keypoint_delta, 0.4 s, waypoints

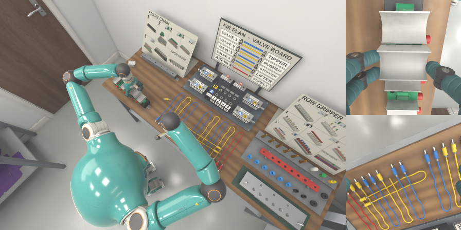R -42 817 201, 0 100 0, -51 0 86, 126, tips 0 -75 146, 12 74 147, -12 74 147. L -294 940 525, 1 100 -1, -66 0 -75, 53, tips 0 36 145, 12 -35 147, -12 -34 146. Base. Camera 1905, -5 93 36, 100 6 0

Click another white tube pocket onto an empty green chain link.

L500506500509501511490501489t500497500i500502500m500502500
